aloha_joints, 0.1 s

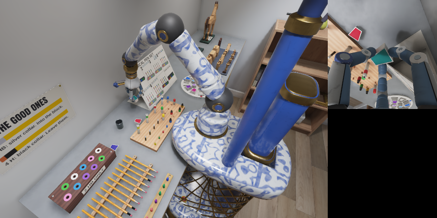R joints -14 35 -22 104 19 43 50, 527 -21 137, 2 1 -100, 38 -93 0, 27, tips 0 -22 146, 18 10 146, -19 11 146. Torso joints 580. Base. Camera 10 593 822, 33 -63 -70, -88 -47 2
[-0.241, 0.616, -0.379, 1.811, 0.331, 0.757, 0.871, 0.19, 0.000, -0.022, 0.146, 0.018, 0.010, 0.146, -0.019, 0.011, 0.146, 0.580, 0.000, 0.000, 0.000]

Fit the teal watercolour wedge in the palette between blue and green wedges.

[-0.191, 0.499, -0.413, 2.000, 0.318, 0.698, 0.815, 0.09, 0.000, -0.016, 0.144, 0.010, 0.006, 0.143, -0.010, 0.006, 0.143, 0.580, 0.000, 0.000, 0.000]
